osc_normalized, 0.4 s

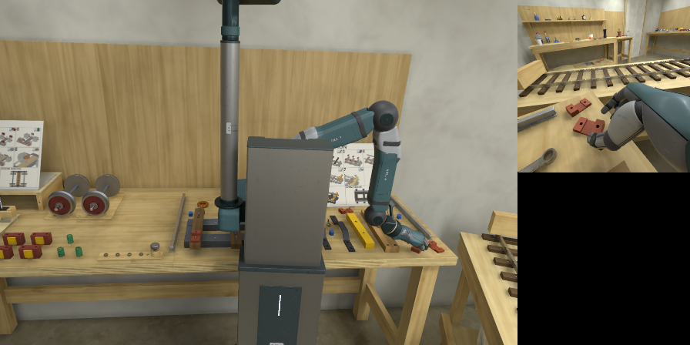R 106 -523 34, 52 -47 -71, -67 -74 0, 28, tips 15 17 124, 15 77 125, 6 44 74. Base. Camera -1102 87 781, 93 0 -37, 1 -100 4

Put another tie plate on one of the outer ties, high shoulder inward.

[0.025, -0.022, -0.107, -0.001, 0.001, 0.017, 0.41, 0.000, 0.000, 0.000, 0.000, 0.000, 0.000, 0.000, 0.000, 0.000, 0.000, 0.000, 0.000]
